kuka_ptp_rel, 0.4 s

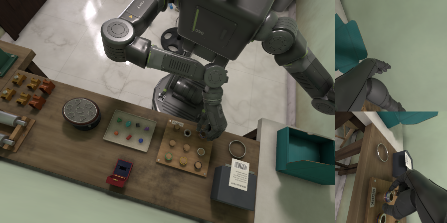R joints 101 1 -95 107 -136 70 -144, 432 165 48, 48 -14 -87, 32 95 3, 21, tips 15 22 125, 15 72 126, 7 43 73, -10 41 64, -22 40 58. L joints 18 65 62 143 73 -90 141, 358 385 378, 85 -51 10, -51 -77 38, 96, tips 15 12 123, 21 -106 124, 4 -106 125, -13 -107 122, -28 -104 102. Torso joints 188. Camera 686 82 685, -38 -11 -92, -48 87 9

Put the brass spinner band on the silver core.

R: PTP_REL {A1 1.12, A2 1.41, A3 0.52, A4 -3.38, A5 2.39, A6 -2.92, A7 -4.22}
R: GRIP(21.7)
R: SET_ring({ring_x 0.0, ring_y -1.0, ring_z 1.0})
R: SET_little({little_x 0.6, little_y -1.1, little_z 1.1})
